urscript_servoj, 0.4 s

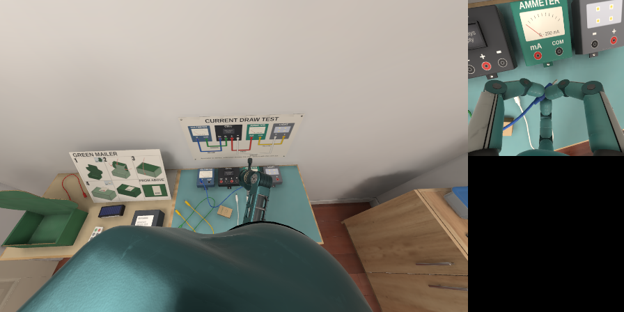R joints -17 2 107 31 -81 110, 441 149 88, 26 -4 -97, -11 -99 1, 7, tips 0 -12 136, 6 4 133, -14 8 136. Torso joints 762. Base. Head 31 54. Camera 92 38 847, 50 30 -81, 52 -85 0
servoj([-0.2908, 0.0388, 1.8730, 0.5393, -1.4142, 1.9226])
rq_move(243)
set_thumb([0.000, -0.012, 0.136])
set_index([0.006, 0.004, 0.133])
set_middle([-0.014, 0.008, 0.136])
set_torso([0.762])
set_base([0.000, 0.000, 0.0000])
set_head([0.5491, 0.9490])

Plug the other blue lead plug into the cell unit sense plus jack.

servoj([-0.3094, 0.1500, 1.6909, 0.8478, -1.3206, 2.2792])
rq_move(255)
set_thumb([0.000, -0.003, 0.129])
set_index([0.004, 0.003, 0.133])
set_middle([-0.002, -0.003, 0.124])
set_base([0.000, 0.000, 0.0003])
set_head([0.5481, 0.9490])
